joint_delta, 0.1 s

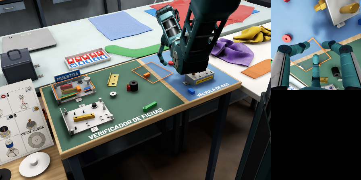R joints 64 19 88 -25 -76 -140, 241 -432 948, 1 1 -100, 25 97 1, 36, tips 0 -26 152, 23 13 152, -23 13 153. Torso joints 813. Base. Camera 105 513 1479, 26 -77 -58, -96 -27 -6

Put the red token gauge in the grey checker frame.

R575547424528555453500t500500500i500500500m500500500 B500500500
